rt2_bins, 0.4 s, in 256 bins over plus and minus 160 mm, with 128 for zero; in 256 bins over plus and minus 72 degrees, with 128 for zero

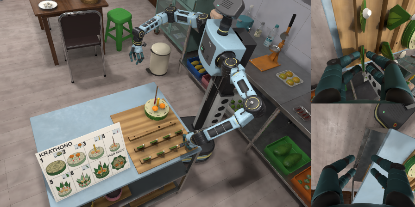R 516 -261 953, 5 17 -98, -59 80 11, 36, tips 19 -26 131, 19 26 131, -19 26 131, -19 -26 131. L 286 435 883, -1 -46 -89, 27 -86 44, 11, tips 19 14 130, 19 -14 130, -19 -14 130, -19 14 130. Base. Camera 749 1115 2076, -20 -63 -75, -98 18 11

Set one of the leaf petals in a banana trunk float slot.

0 128 128 128 128 128 128 173 128 128 128 128 128 128 128 128 128 128 128 128 129 123 118 128 128 128 226 128 129 129 128 126 129 128 127 129 128 130 129 128 128 128
